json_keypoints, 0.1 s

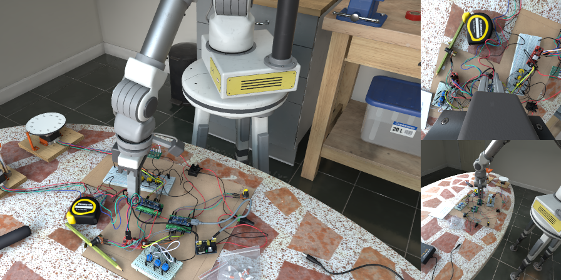R 345 418 48, 12 -5 -99, -39 -92 0, 10. Camera 313 984 625, -18 -77 -62, -97 22 1
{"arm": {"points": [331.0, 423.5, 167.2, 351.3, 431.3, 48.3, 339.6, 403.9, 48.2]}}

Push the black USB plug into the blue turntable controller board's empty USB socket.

{"arm": {"points": [331.3, 423.3, 167.5, 350.5, 429.1, 48.5, 340.5, 405.8, 48.5]}}
